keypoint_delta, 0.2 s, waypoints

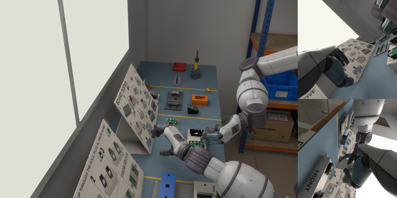R 226 751 1014, -88 32 35, -40 -8 -92, 7, tips 24 39 133, 27 78 135, 8 54 93. L 48 771 982, -51 70 49, 30 68 -67, 57, tips 21 -19 153, 30 -97 155, 5 -97 154. Base. Camera 1660, 0 49 87, 100 0 0

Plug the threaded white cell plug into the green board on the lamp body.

R510538505482451491486461481t500499500i500500500m500500500 L499499500500500500501501501t500500500i500500500m500500501 B500500500
